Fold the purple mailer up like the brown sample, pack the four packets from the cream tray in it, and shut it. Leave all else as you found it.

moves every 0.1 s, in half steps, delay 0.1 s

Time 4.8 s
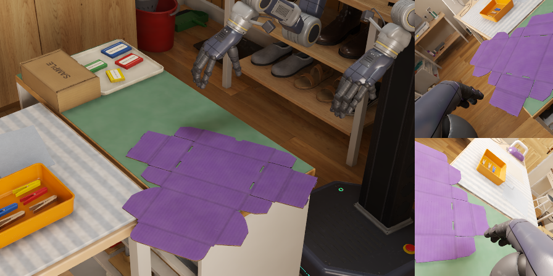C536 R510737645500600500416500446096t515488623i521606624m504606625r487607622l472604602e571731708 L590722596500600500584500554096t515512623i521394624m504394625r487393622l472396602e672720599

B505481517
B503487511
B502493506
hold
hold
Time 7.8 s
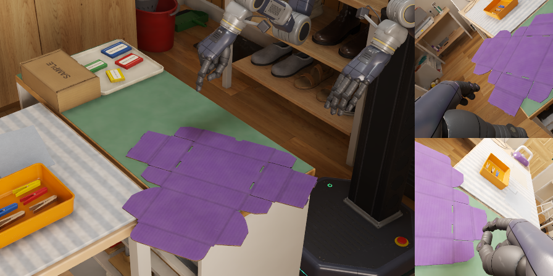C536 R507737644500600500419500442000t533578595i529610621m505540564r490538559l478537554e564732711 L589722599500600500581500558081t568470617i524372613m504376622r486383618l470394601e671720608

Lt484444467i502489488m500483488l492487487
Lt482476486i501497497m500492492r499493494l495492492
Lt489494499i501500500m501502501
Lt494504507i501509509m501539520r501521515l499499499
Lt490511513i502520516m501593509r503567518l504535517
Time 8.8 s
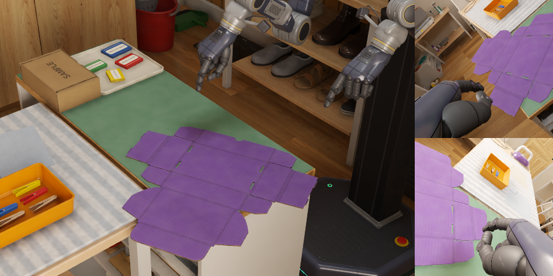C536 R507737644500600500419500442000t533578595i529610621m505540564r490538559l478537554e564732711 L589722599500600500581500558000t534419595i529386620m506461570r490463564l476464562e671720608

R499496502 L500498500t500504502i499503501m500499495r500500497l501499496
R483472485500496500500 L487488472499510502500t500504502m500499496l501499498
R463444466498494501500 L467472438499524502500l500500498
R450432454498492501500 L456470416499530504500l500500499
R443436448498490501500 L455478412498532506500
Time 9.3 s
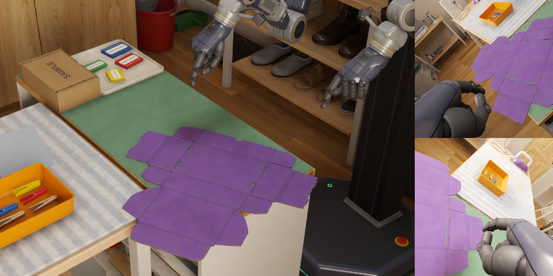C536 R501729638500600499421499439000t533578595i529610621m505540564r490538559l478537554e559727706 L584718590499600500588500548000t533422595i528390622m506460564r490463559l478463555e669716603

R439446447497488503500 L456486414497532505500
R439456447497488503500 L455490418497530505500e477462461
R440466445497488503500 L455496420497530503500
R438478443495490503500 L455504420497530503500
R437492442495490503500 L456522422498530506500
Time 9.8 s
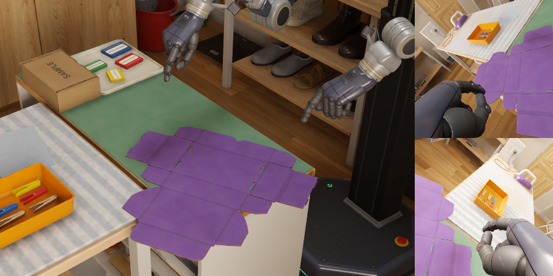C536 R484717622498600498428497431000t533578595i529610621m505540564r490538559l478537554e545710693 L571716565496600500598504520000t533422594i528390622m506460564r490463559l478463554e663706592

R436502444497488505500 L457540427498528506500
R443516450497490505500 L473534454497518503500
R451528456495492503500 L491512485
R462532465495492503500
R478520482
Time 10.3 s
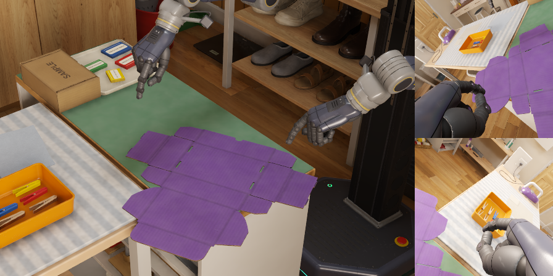C536 R468720607496600496435494424000t533578595i529610621m505540564r490538559l478537554e537692687 L563722552493600500600507503000t533422594i528390622m506460564r490463559l478463554e654702588

hold
hold
hold
hold
hold
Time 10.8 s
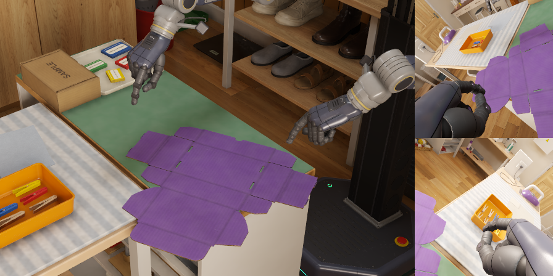C536 R466722605495600495436493424000t533578595i529610621m505540564r490538559l478537554e536687686 L563722552493600500600507503000t533422594i528390622m506460564r490463559l478463554e654702588

R504498507 L503496505
R504498509 L502496507
hold
hold
hold
R503502503 L499500502
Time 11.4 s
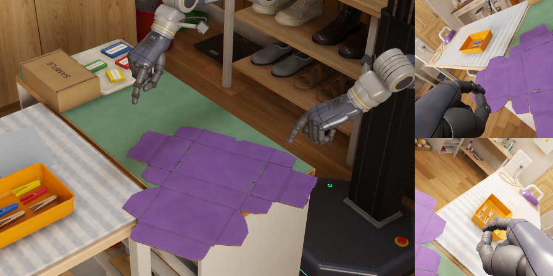C536 R466722606495600495436493424000t533578595i529610621m505540564r490538559l478537554e536688686 L564722553493600500600507503000t533422594i528390622m506460564r490463559l478463554e654703588

R503510505e499502498 L499508502e499504498
R503522505e499514498 L501522504e499518498
R501534504e498526499 L501534502e498532499
R501544504e498532499 L499542502e498540499
R501542504e498534499 L499542502e496540499
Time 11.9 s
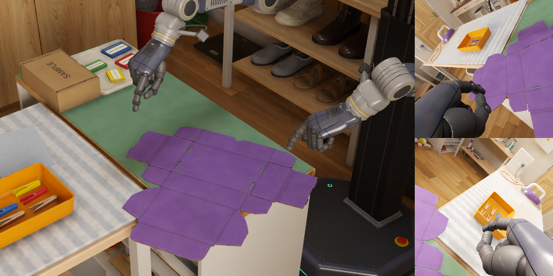C536 R466729606495600495436493424000t533578595i529610621m505540564r490538559l478537554e536693686 L564728553493600500600507503000t533422594i528390622m506460564r490463559l478463554e654707588

R501540504e498534499 L501540504e496540499
R501538504e499532498 L501538504e496540499
R503534505e499530498 L501534502e497536497
R503532503e498530499 L501534502e496536499
R503534503e498530499 L501534504e496536499
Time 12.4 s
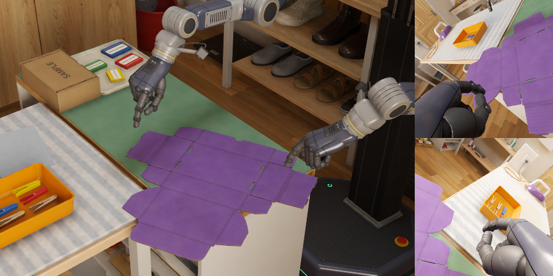C536 R466740606495600495436493424000t533578595i529610621m505540564r490538559l478537554e536704686 L564740552493600500600507503000t533422594i528390622m506460564r490463559l478463554e654718588

R501534504e499528498 L501532504e497534497
R501534504e499530498 L499534502e497534497
R501534504e498532499 L501536502e497536497
R503538505e498532499 L501538504e496538499
R501532504e498528499 L501532502e496534499
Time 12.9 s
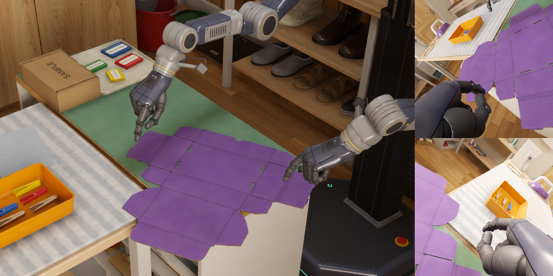C536 R466751606495600495436493424000t533578595i529610621m505540564r490538559l478537554e536714686 L564750553493600500600507503000t533422594i528390622m506460564r490463559l478463554e654728588

R501532502e499528498 L499530502e497534497
R501534504e499532498 L499534504e497536497
R503534505e498532499 L501534504e497536497
R503522505e496526499 L501522502e495530495
R501510504e497510497 L501508502e496514493
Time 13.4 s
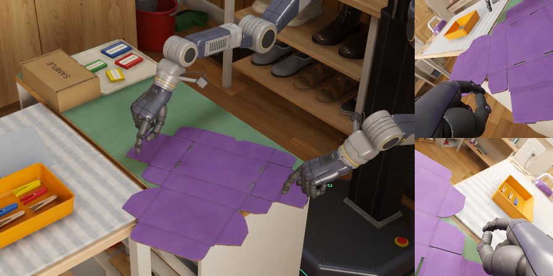C536 R466760606495600495436493424000t533578595i529610621m505540564r490538559l478537554e536724686 L564760553493600500600507503000t533422594i528390622m506460564r490463559l478463554e654738588

Le497502497
R503498503
hold
hold
R498526508 L496524501
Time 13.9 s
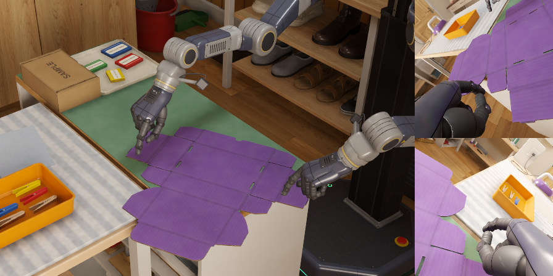C536 R467761606495600495436493424000t533578595i529610621m505540564r490538559l478537554e536727686 L564761553493600500600507503000t533422594i528390622m506460564r490463559l478463554e654740588

R497550512501502498500 L491550502500502500500
R495560513501504498500 L489560501
R495552511 L491554502500502500500
R501540511 L497540505
R507522514 L502522509
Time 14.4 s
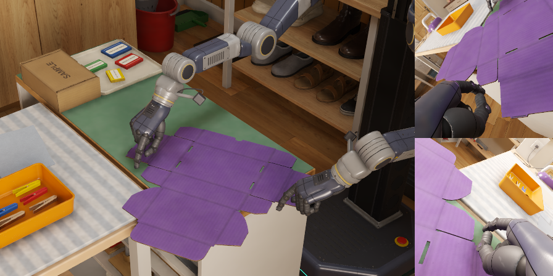C536 R465774608496600495434494425000t533578595i529610621m505540564r490538559l478537554e536730688 L561774552493600500600507502000t533422594i528390622m506460564r490463559l478463554e653745591

R517508529 L507508514
R531506547 L509500521
R535504555 L513498528
R534504552i499497502 L516498533e518508509
R533504550 L518498536
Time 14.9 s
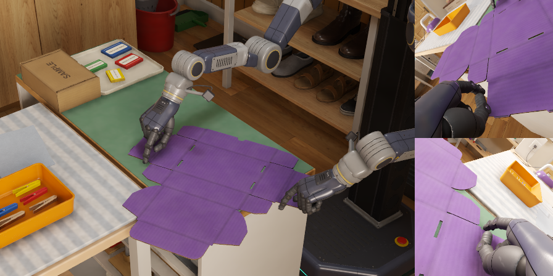C536 R471775617495600494434492425000t533578595i529613620m505540564r490538559l478537554e541745693 L564776557493600500600507502000t533422594i528390622m506460564r490463559l478463554e655749594

R532502552i499495502 L517498538
R533502554i499493503 L519498540
R535504557i499493503 L519498540
R538504560i500494502 L517498538
R538504560i500493502 L516500535
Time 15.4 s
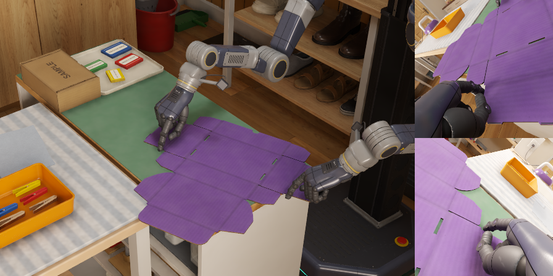C536 R480775630495600494434492425000t533578595i529612621m505540564r490538559l478537554e548758702 L569776567493600500600507502000t533422594i528390622m506460564r490463559l478463554e661754599

R538504560 L513500528
R538504560 L509498521
R536504559 L505498512
R536504559
R535504555
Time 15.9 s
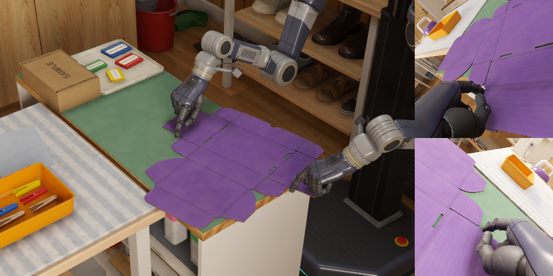C536 R490775646495600494434492425000t533578595i529610621m505540564r490538559l478537554e556767711 L571776573493600500600507502000t533422594i528390622m506460564r490463559l478463554e664757603

R533504550
R533504550
R533504550
R533504554i499496502
R532504554
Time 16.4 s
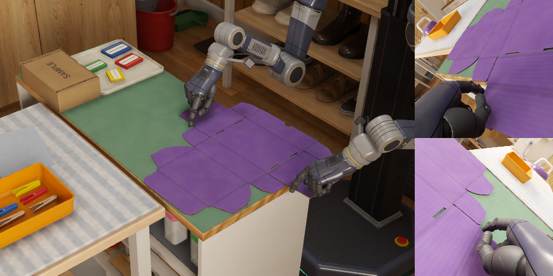C536 R499775658495600494434492425000t533578595i529610621m505540564r490538559l478537554e564773719 L571776573493600500600507502000t533422594i528390622m506460564r490463559l478463554e664757603

R520504534
R509504515
R503504505
hold
R501498502 L501494502
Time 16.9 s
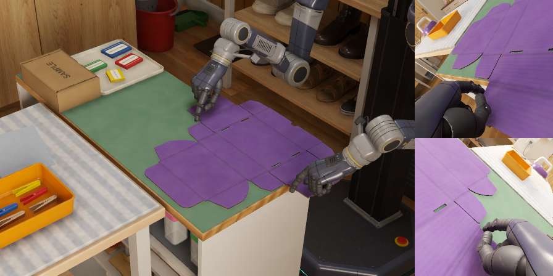C536 R502775664495600494434492425000t533578595i529611621m505540564r490538559l478537554e568775723 L571776573493600500600507502000t533422594i528390622m506460564r490463559l478463554e664757603

R501476504 L501472504
R505456503500498500500i499496501 L499452502499502502500e498476475
R530468497496488507500i500501499 L493464496503510511500
R556496490493476513500i501503498 L488488489507516522500
R565508488490470514500i501504499 L485502486509518527500
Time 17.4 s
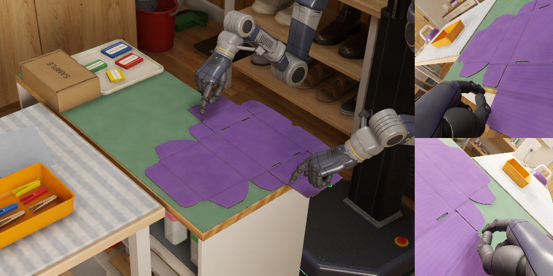C536 R507769663492599492440489421000t533578595i528607622m505540564r490538559l478537554e566774722 L570769572487599502599513497000t533422594i528390622m506460564r490463559l478463554e664754600

R566510486490468514500 L483504485509518529500
R564510484490468514500i500501500 L481504487507518529500
R560510483488470513500 L481504487508518527500
R558508482488470513500 L479504486509518527500
R559508480490470516500 L478502488509518529500
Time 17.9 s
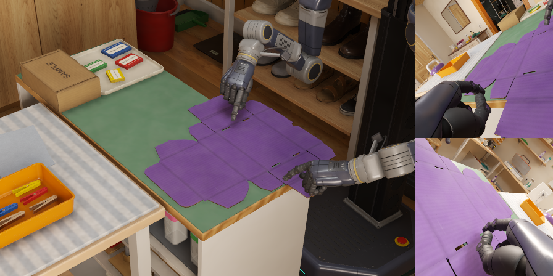C536 R524772658483596479468474409000t533578595i529610622m505540564r490538559l478537554e580778733 L564770568463592515590539482000t533422594i528390622m506460564r490463559l478463554e660757602

R560508476490470516500 L478502488507518529500
R556506477489472512500 L476502490508518527500
R532502488492482506500 L474502489508518527500
R509502498 L471502491507518529500
R499500502500500500500 L471500491507518529500
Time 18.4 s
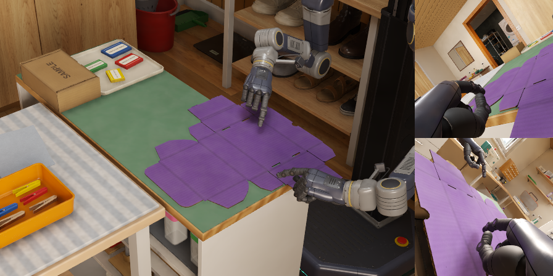C536 R536773652479592467492464407000t533578595i529610622m505540564r490538559l478537554e588778741 L556770564444577531572564472000t533422594i528390622m506460564r490463559l478463554e650756599

L473500491508518527500
L475498493507516522500
L476500496505514520500
L482498497506512518500
L491496502
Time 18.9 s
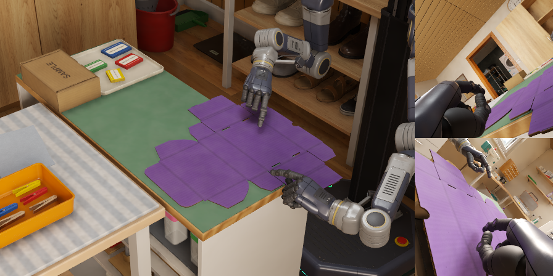C536 R536773652479592467492465407000t533578595i529610622m505540564r490538559l478537554e588778741 L548769563433559545550581468000t533422594i528390622m506460564r490463559l478463554e633746592

L497498503
hold
hold
L501498502500500500500
L501498502
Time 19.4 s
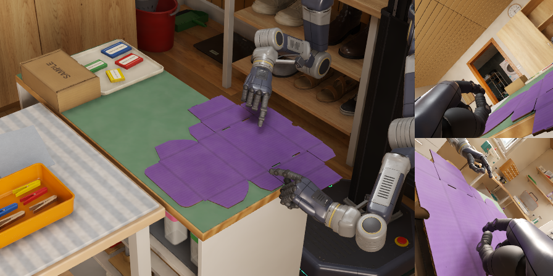C536 R536773652479592467492465407000t533578595i529610622m505540564r490538559l478537554e588778741 L548769563433557547547582468000t533422594i528390622m506460564r490463559l478463554e627742591

R498500499
hold
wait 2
Rt502501500i500503498m500499503
Rt511507497i500512494m500499522r501496507l501499502
Rt519514492i499524485m499529556r499509543l499500523
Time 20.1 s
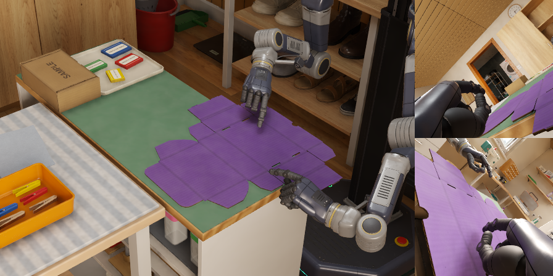C536 R536773652479592467492465407000t534578595i529610621m505540564r490538559l478537554e588778741 L548769562433557547547582468000t533422594i528390622m506460564r490463559l478463554e627742591

Rt519520485i498526481m499587552r495557561l491528548
Rt513519481m499608518r492603534l481574536
Rt504513484r494593501l483581509
Rt500508490i500506494l490554487
Rt498503498i500504496m500510491l499519488
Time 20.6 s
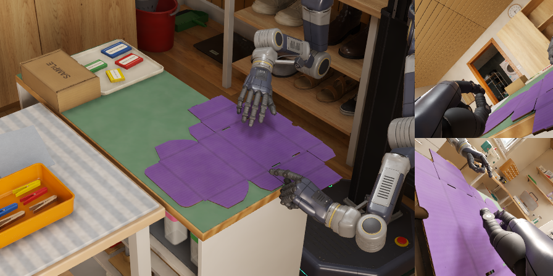C536 R536773652479592467492465407023t557601576i527639601m504640614r483625614l462600601e588778741 L548769562433557547547582468000t533422594i528390622m506460564r490463559l478463554e627742591

Rm500507492r500509491l500507494
R501522502m500506494l500505495
R501552502
R501558502500502500500l500502498
R499546502t501499500
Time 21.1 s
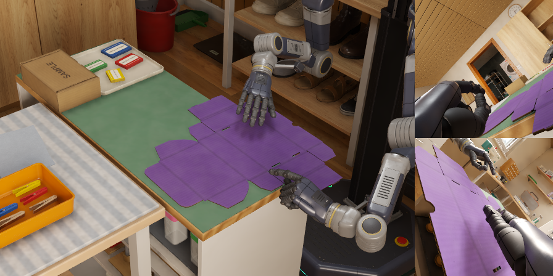C536 R536779652479592467492465407029t556604574i527643597m504654602r483644598l460622586e590778744 L548769562433557547547582468000t533422594i528390622m506460564r490463559l478463554e627742591

R494534498497500503500
R487526495495500505500t500500501
R487518495488500513500
R489514495483500525500
R489512493480500530500
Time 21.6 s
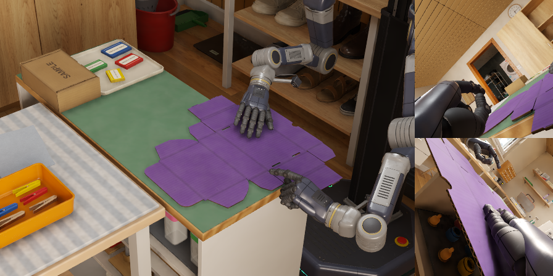C536 R534787650474589462494459409029t557604573i527644596m504654602r483645598l460623585e595777748 L548769562433557547547582468000t533422594i528390622m506460564r490463559l478463554e627742591

R489512493478500529500
R489512495481502524500t499499503
R490510497489502520500
R492508498491502518500t498499503i500498502
R492508498492502516500t499498503
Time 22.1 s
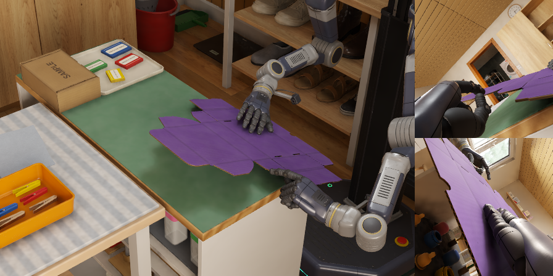C536 R531788648455572446505442419030t556605573i527645595m504654602r483645598l460623585e600775755 L548769563433557547547582468000t533422594i528390622m506460564r490463559l478463554e627741591

R492508498495502511500t499498504 L484500514
R494508500498502506500i500498503 L461502531
Rt498499504 L448502540
Ri500497503 L446502540
Rt498498504i500498502 L446502540
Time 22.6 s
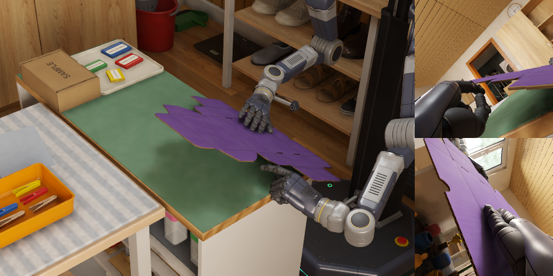C536 R530788647450564442510437423030t556604574i526645596m504654602r483645598l460623585e600775757 L541769568433557547547582468000t533422594i528390622m506460564r490463559l478463554e626745593

Rt500497504 L448502540e481506508
R497506503507502496500t499498504i500497503 L464500528e487502503
R499506504513502491500 L487500511
R500506506516502488500 L499500504500500500500i501499499
R500506506516502486500t498499503i501496504
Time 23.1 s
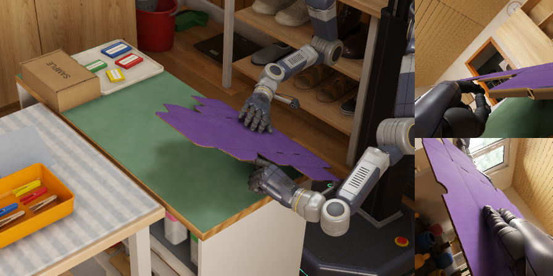C536 R531788647453568444508440421031t556603575i526644595m504654601r483645598l460623585e600775756 L530770576433557547547582468000t533422594i528390622m506460564r490463559l478463554e622747596

R502504507520502480500t499499502m501499501 Li501499499
R506504510525502475500t500499502i501496505
R508502510528502470500t500499500i501497504m501497503
R508502510531502469500t500501497i501496505m501496505
R507506512530502473500t502501497i500495506r499499502
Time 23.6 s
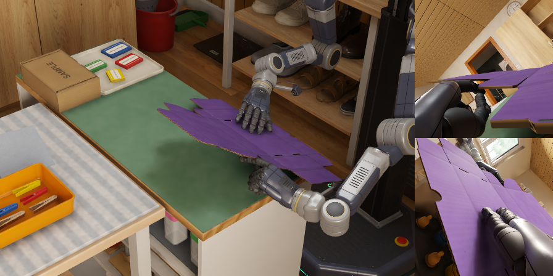C536 R533787649467583455497452412034t556602578i527645595m504657598r483646596l460623585e597776751 L530770576433557547547582468000t533422594i529391621m506460564r490463559l478463554e622747596

R507512512527502474500t500502498r499498503 L500496500
R507514512527500476500i500494507m500494507 L503484505497506497500
R509516513529500477500t501500499i500493508m500492509r499497504 L508466510494514492500
R511518513529500475500t501500500r499496505 L526452521490518489500i500497499
R511520515529500475500t499501500i500492509 L546446537487518486500
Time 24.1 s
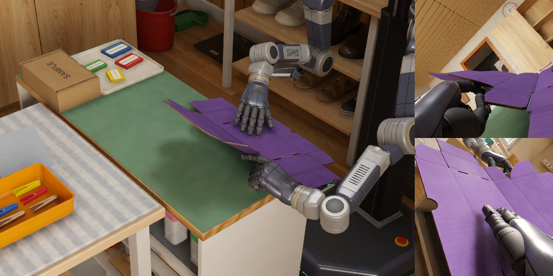C536 R536785652486594469489468406034t557603575i527646594m504659595r482649592l460623585e590778743 L531767576437560549548580464000t533422594i529392622m506460564r490463559l478463554e622745595

R506518510523500481500m501492510r500495506 L557454544482518483500i501496499
R501518502i500491510m501492510 L555464541478518482500
Ri500491510m500491510r500495505 L547476535474518487500e537494487
R501522502i500490510m500490512r500495506 L538486530470518494500e530492487
R501522502516500496500i500490510m500489512r500494507 L531490525469518498500
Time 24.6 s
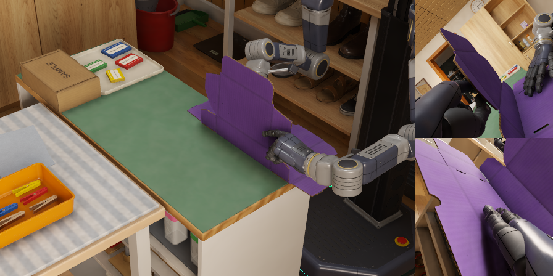C536 R537785652496597476487476404032t555604574i527645595m505657598r482647595l460623585e586779739 L545757586455577545551564442000t533422595i528388621m506460564r490463559l478463554e636748593

Ri499490510m500489512r500493507 L529492522469518498500i501500500
Rm499488513 L526498521470520496500i502501500
Rm499488513 L520500520470520496500
Ri499491509m499487513r499494506 L518504519470520496500i502502500
Rm499488512 L518508519470520496500
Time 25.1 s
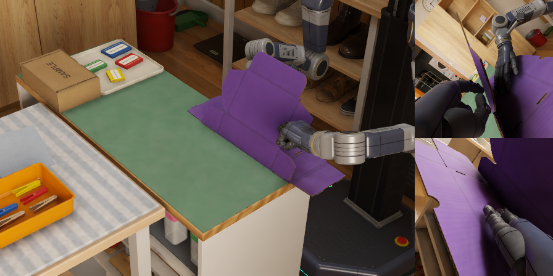C536 R537785652496597475487475404030t555604574i527643597m505655600r483644597l460623585e586779739 L553756591464589527540542418000t533422595i528387620m506460564r490463559l478463554e640745590

R502526507i499492509 L517512521470518494500i502503501
Rm499487512r500495505 L515514521471516492500
L511510515479510494500i502503501e506490493
Ri499493507 L505504505490504497500i502504501e505492495
Ri499491509m499487513 L498490491501494496500i503504501
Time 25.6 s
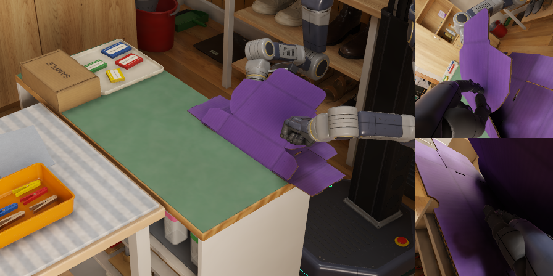C536 R537785652496597475487475404030t555604574i527643598m504654601r482644598l460623585e586779739 L557759595471595508528517406000t533422595i528388620m506460564r490463559l478463554e642743589

Ri499492508r500496505 L490474475510482492500
Ri499493507 L487468463513476489500i502504502
L486470459513476489500i501504502
L485476455511478490500i500503501
Ri499494506 L484484450505480489500i500501500
